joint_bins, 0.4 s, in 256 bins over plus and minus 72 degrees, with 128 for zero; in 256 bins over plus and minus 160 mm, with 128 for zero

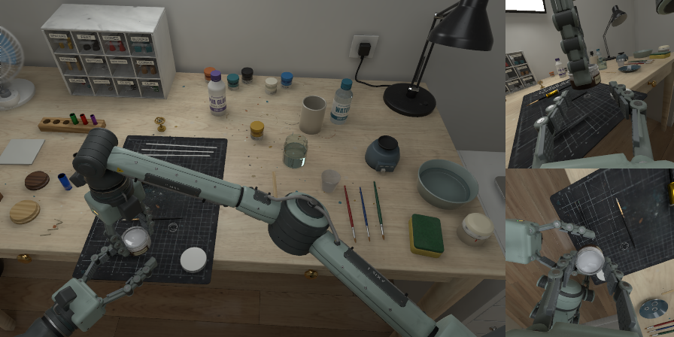R joints 96 1 -65 45 -104 112 34, 670 2 116, 0 0 -100, 17 -99 0, 50. L joints 61 40 -65 78 157 -47 91, 666 15 68, 18 -98 0, -98 -18 0, 76. Torso joints 199. Camera 234 84 755, 49 -45 -75, -67 -74 1

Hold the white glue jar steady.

129 127 125 128 131 127 128 97 128 128 128 128 128 128 128 167 128
